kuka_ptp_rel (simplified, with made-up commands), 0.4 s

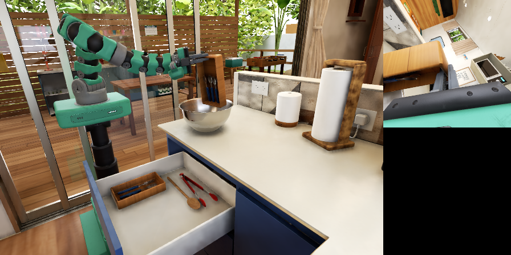R joints -35 9 35 34 -56 -16 59, 512 441 621, 53 84 12, 2 -15 99, 7. Torso joints 404. Camera 1337 -171 689, -79 49 -37, 55 84 -5

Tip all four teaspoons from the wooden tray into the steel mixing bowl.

PTP_REL {A1 9.98, A2 3.51, A3 -5.81, A4 1.29, A5 -12.38, A6 -7.27, A7 15.26}
GRIP(0.0)
SET_torso({t1 3.3})
